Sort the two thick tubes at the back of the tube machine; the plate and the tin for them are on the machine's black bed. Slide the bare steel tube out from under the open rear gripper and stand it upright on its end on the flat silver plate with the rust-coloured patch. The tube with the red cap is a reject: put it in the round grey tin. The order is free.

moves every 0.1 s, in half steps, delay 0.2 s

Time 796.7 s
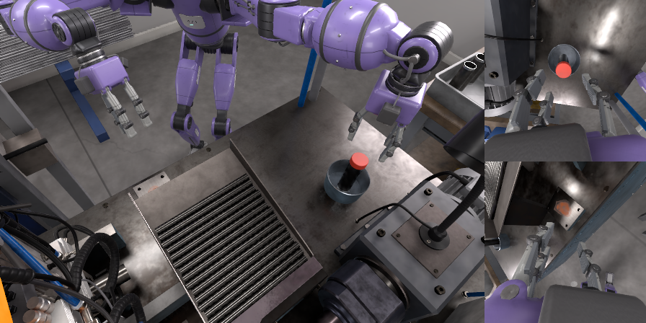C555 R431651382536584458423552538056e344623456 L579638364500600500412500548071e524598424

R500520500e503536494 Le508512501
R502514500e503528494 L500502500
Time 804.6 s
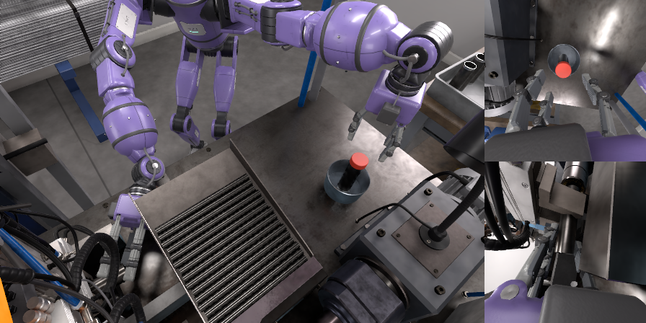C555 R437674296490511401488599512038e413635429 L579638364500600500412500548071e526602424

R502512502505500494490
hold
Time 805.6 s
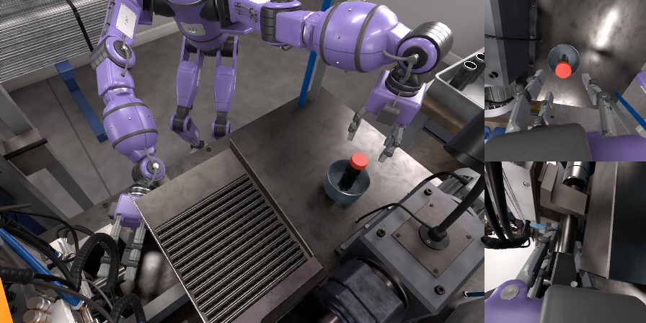C555 R437674296491510401488599511037e413635429 L579638364500600500412500548071e526602424

R511490513502494498500
R510490515500490500500
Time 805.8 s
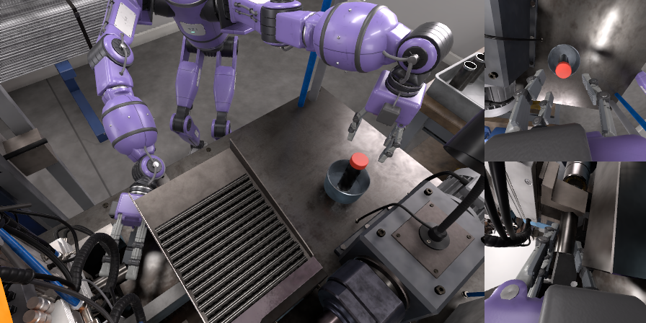C555 R438673297492511401488599512037e412634429 L579638364500600500412500548071e526602424

R512492519500488502500
R511496525498486502500
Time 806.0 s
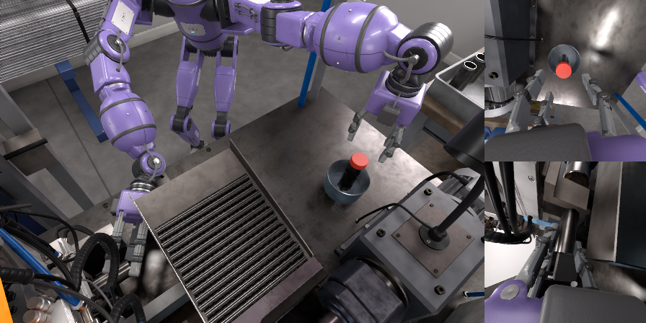C555 R440672299495513401488598513037e410631429 L579638364500600500412500548071e526602424

R511498529498482500500
R509498531500480500500
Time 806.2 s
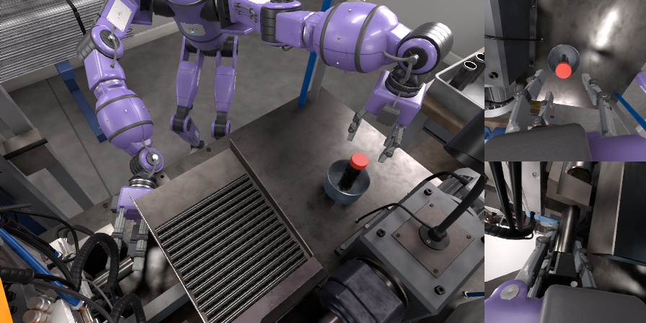C555 R441672301500512401487598512037e407627429 L579638364500600500412500548071e526602424

R506496533500478500500
R506498537500476500500
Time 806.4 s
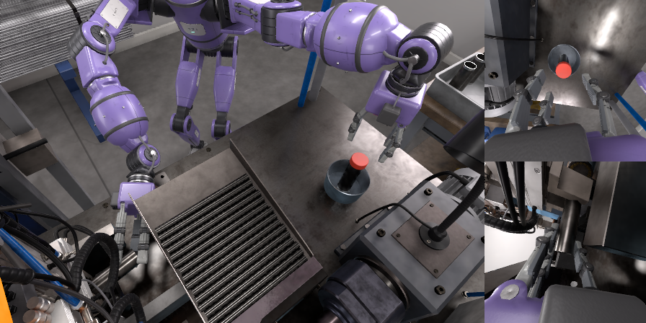C555 R442672304505512401487598511037e402625430 L579638364500600500412500548071e526602424

R506500541500476500500e444484512
R505496545498474500500e442484516
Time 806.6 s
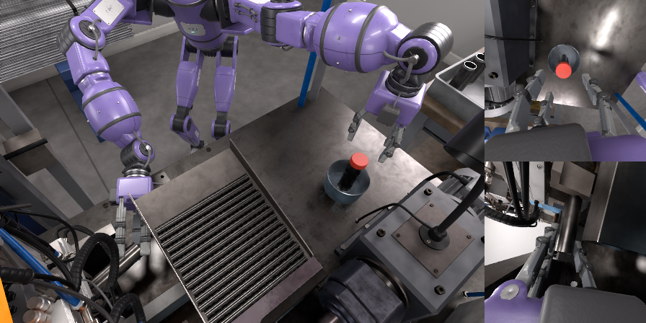C555 R443672309515513402486598510037e396622430 L579638364500600500412500548071e526602424

R506494551500474498500e436488519
R512488560502476496500e435484523
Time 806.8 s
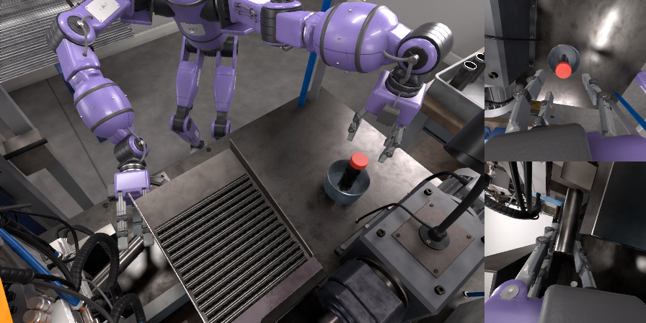C555 R443672312522513403485598510037e390620432 L579638364500600500412500548071e526602424

R517486568505478494500e439482524
R520484575507482491500e447476526
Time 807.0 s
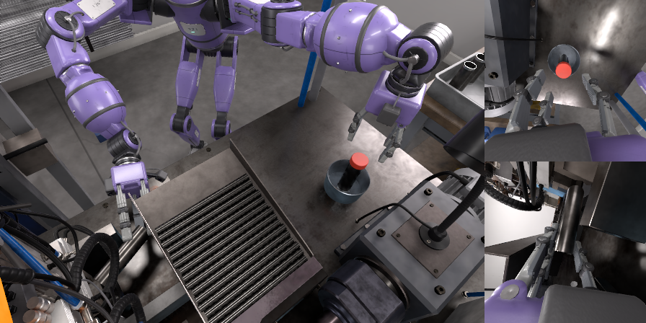C555 R444671318532513406485599508037e383618434 L579638364500600500412500548071e526602424

R524478579510484485500
R523476581512488481500
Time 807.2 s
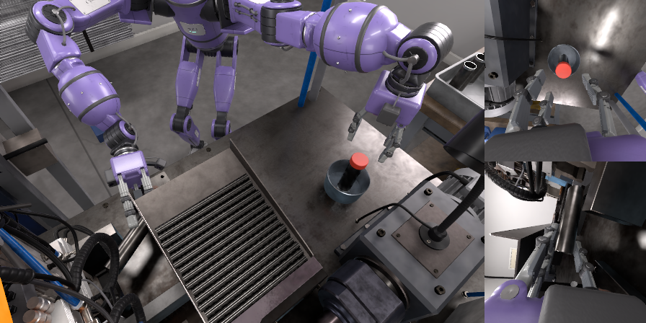C555 R446670328541514410487599510037e376616437 L579638364500600500412500548071e526601424

R520476579515492477500
R517474568519496476500
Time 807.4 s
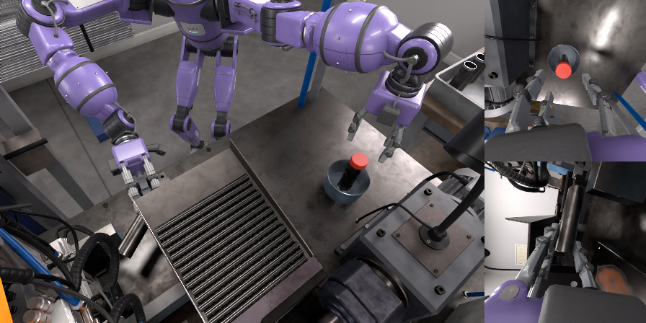C555 R449667337547516413493599514037e370613440 L579638364500600500412500548071e526602424

R512474556521502476500
R512476540521510476500
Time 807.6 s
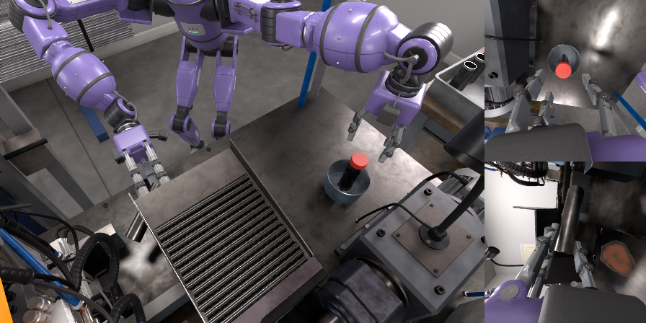C555 R451665346550517415502598521037e365610443 L579638364500600500412500548071e526601424

R511476527521514476500
R508478517523516476500
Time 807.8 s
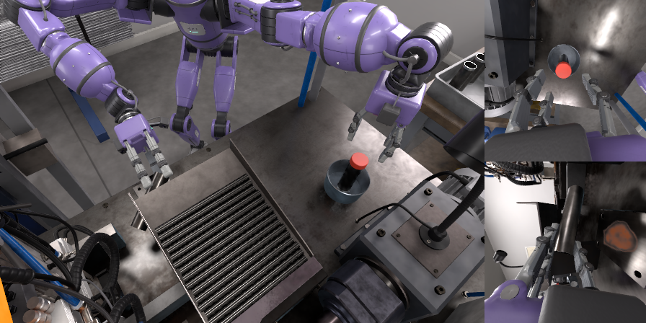C555 R452662351550520416511595529037e363607445 L579638364500600500412500548071e526601424

R505480513522518478500
R503480510521518478500
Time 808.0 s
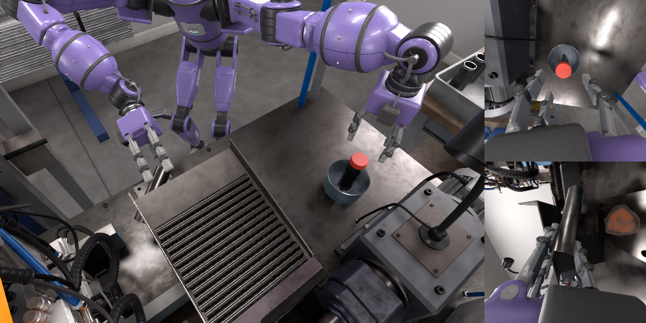C555 R453659354547523415522591536037e363603446 L579638364500600500412500548071e526601424

R503480506521518478500
R504480504521516478500
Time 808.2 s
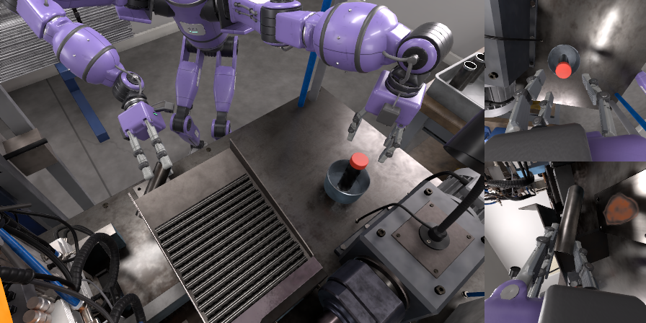C555 R453657355543527414532585542037e365599447 L579638364500600500412500548071e526601424

R502482504520518480500
R500482502522518480500
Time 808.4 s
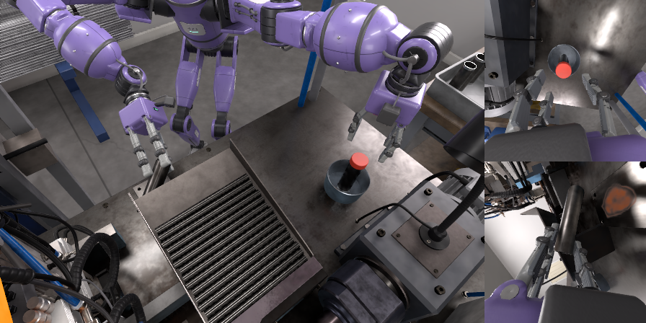C555 R454655356539531413542578547037e366596448 L579638364500600500412500548071e526601424

R498484500522518478500
R494484497521518478500
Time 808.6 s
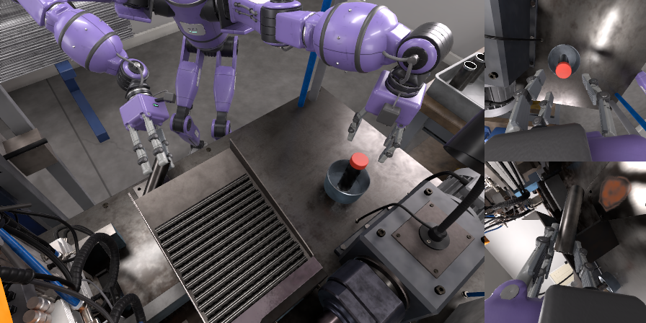C555 R454653356536535414551570550037e367593449 L579638364500600500412500548071e526601424

R494486495520518480500e502492504
R492488495521518478500
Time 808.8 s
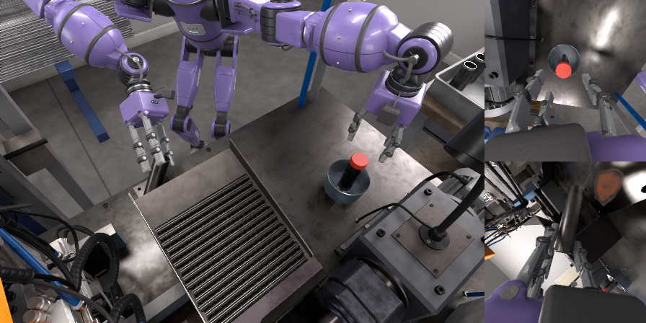C555 R453652356533540415561560552037e369590450 L579638364500600500412500548071e526601424

R490490495521518478500
R491490493521518478500e498502500
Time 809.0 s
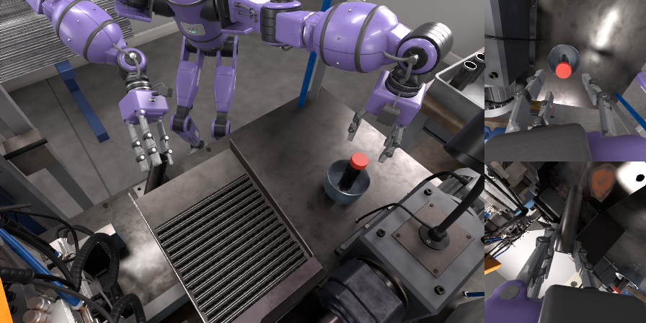C555 R453650356531545416569550552037e369589450 L579638364500600500412500548071e526602424

R491492493520518480500e494510497
R487496491520518480500
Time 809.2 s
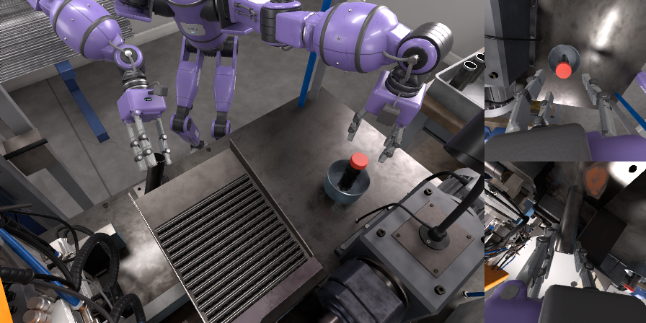C555 R452649355529549418576540551037e370588451 L579638364500600500412500548071e526602424

R489496491521516478500
R491498493521516478500
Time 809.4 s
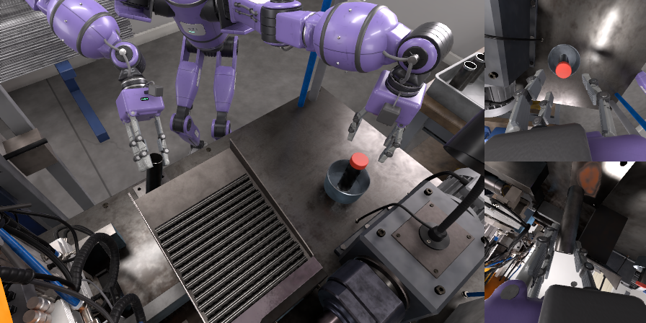C555 R451649354527554420583529548037e369589450 L579638364500600500412500548071e526602424

R489504493518516480500
R491510493516514484500
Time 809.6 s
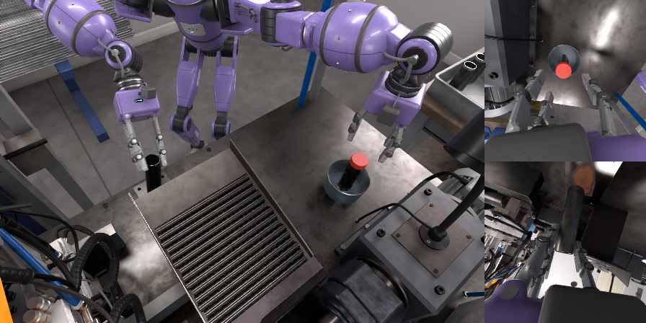C555 R449648353527558423588518545037e369588450 L579638364500600500412500548071e526602424

R493514493511510489500
R496512496507506495500
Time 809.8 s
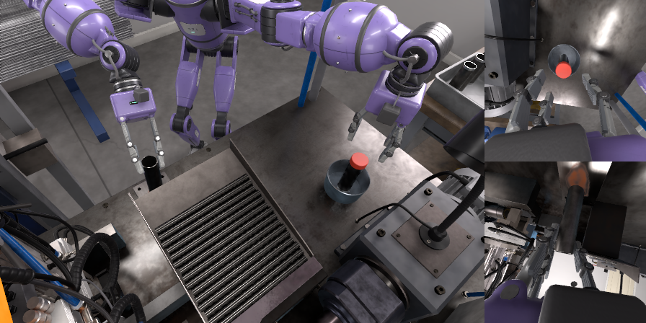C555 R448649352527562426591508540037e369588450 L579638364500600500412500548071e526602424

R498510500
R498504500500502498500
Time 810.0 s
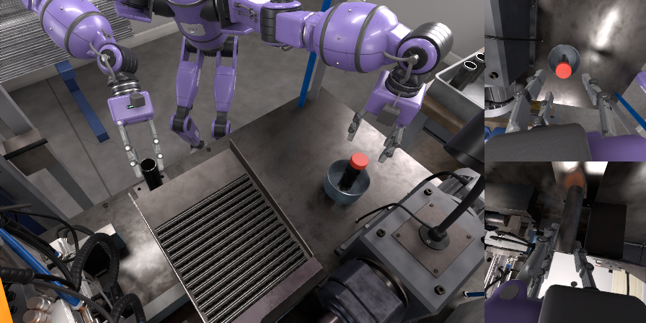C555 R447651351527564428593503537037e369589450 L579638364500600500412500548071e526602424

hold
R500500500
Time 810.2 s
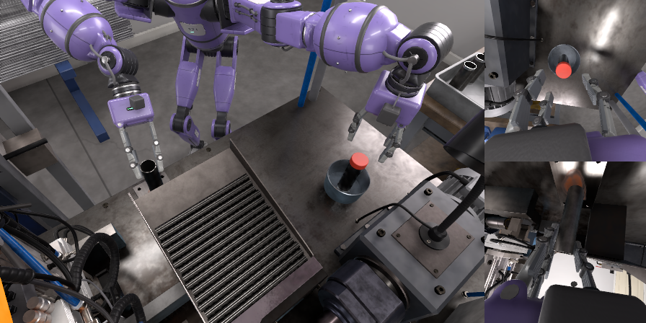C555 R447652351526564428593503537037e370590449 L579638364500600500412500548071e526602424

hold
hold
R500504502
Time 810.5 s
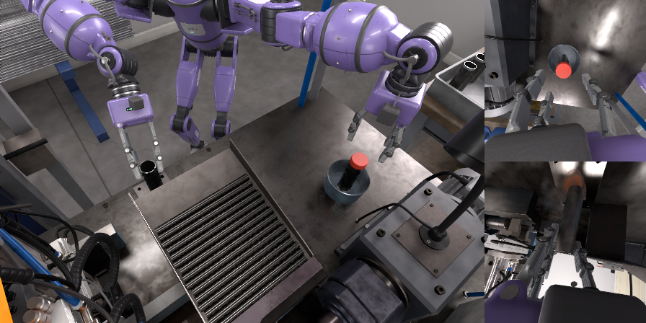C555 R447652351526564428593502536037e369590449 L579638364500600500412500548071e526602424

R500508502
R500510500
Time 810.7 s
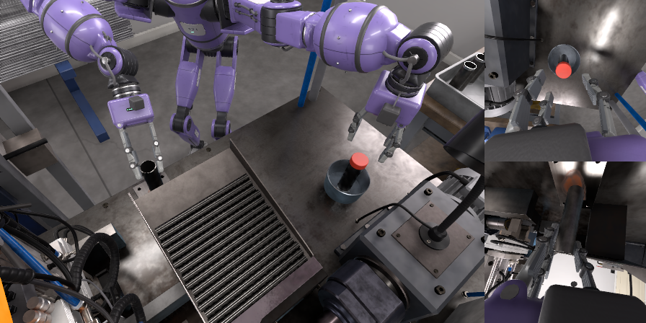C555 R447652351526564428593502536037e369590449 L579638364500600500412500548071e526602424

R500510500
R500508500
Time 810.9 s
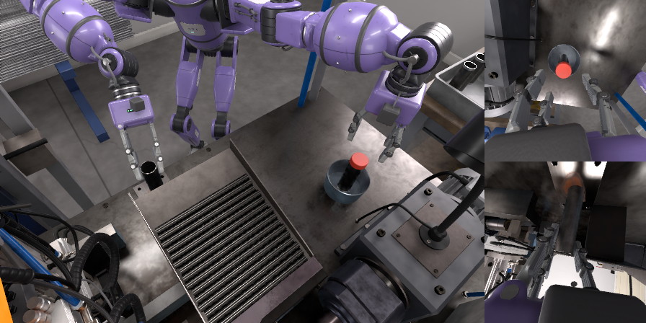C555 R447654351526564428593502536037e369591449 L579638364500600500412500548071e526602424

R500508500
R500510500502498500500
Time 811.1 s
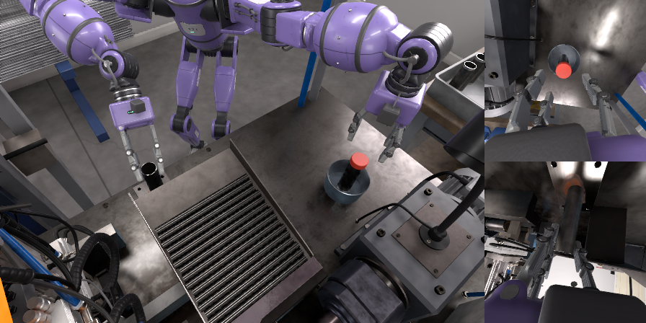C555 R447655351526564428593502536037e369591449 L579638364500600500412500548071e526602424

R500500500500500500500
hold
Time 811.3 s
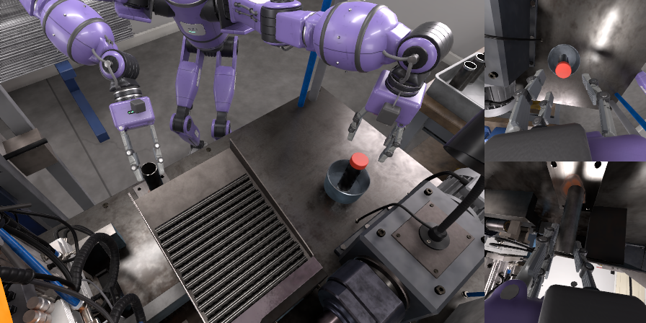C555 R447655351526564428593502536037e369592448 L579638364500600500412500548071e526602424

hold
hold
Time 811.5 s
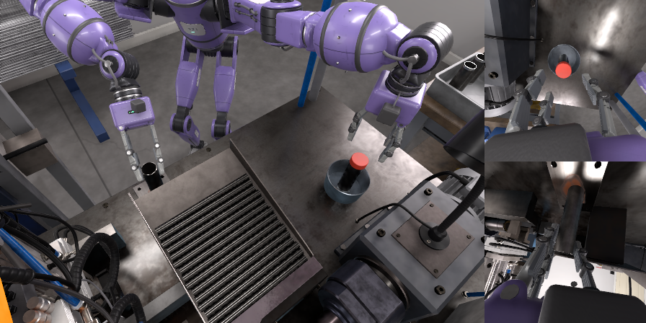C555 R447655351526564428593502536037e369592449 L579638364500600500412500548071e526602424

hold
hold
R500500500502500500528
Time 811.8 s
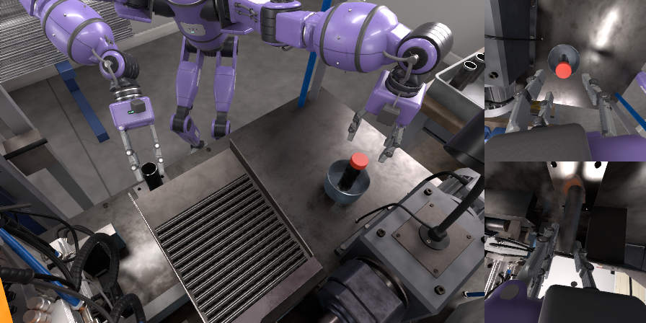C555 R447655351526564428593502536037e369592449 L579638364500600500412500548071e526602424

hold
hold
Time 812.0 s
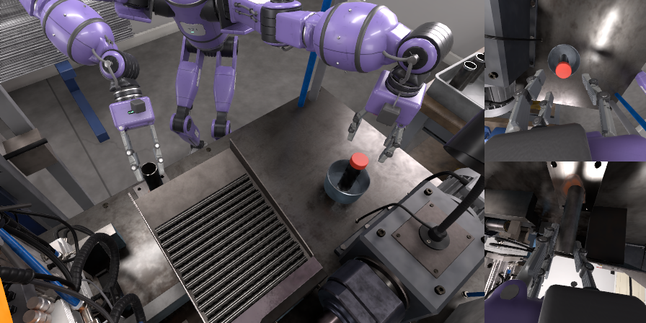C555 R447655351526564428593502536037e369592449 L579638364500600500412500548071e526602424

hold
hold
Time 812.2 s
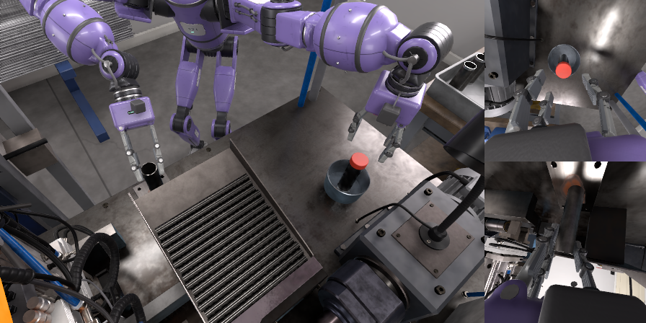C555 R447655351526564428593502536037e369591448 L579638364500600500412500548071e526602424

hold
hold
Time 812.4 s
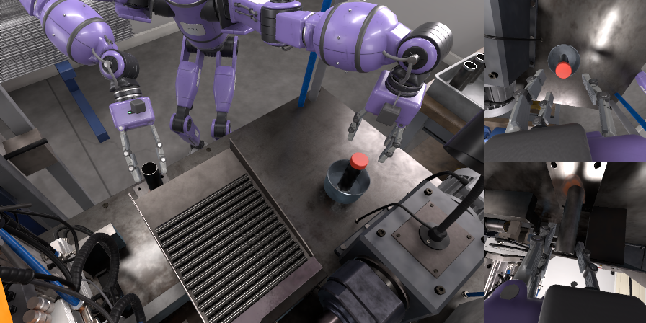C555 R447655351526564428593502536057e369591448 L579638364500600500412500548071e526602424

hold
R500498502
R497494508
R494484517
